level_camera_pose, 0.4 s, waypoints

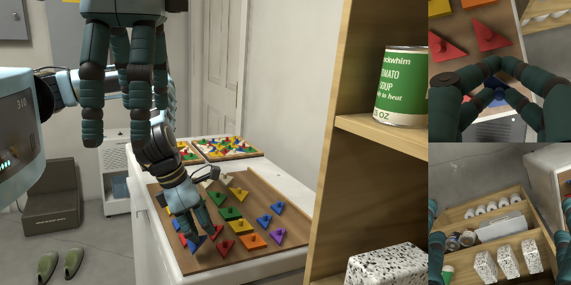R -77 75 305, 0 100 0, -3 0 100, 112, tips 19 -66 131, 19 66 131, -19 66 131, -19 -66 131. L -16 400 583, 42 91 6, 13 0 -99, 0, tips 19 8 131, 19 -4 132, -19 -12 131, -19 12 131. Base. Camera 473, 1 32 95, 100 -2 0
R481519326500600500497500600112t500500500i500500500m500500500r500500500 L496600396542591506513500401000t500500500i500500500m500500500r500500500 B500500500

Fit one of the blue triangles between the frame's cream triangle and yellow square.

L496598397541591506513500401000t500498499i500506497m500506498r500494498
